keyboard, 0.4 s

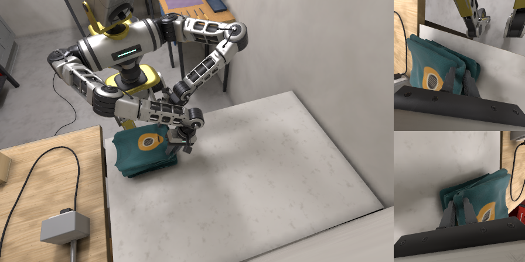R -130 770 419, -51 85 -17, -80 -53 -27, 20. L -178 770 559, -50 85 -17, 80 53 28, 20. Base. Camera 856, -2 83 56, 100 3 0

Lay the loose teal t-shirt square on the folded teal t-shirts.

R> d7 r1 w2 z7 L> d6 r1 w3 q1 z7
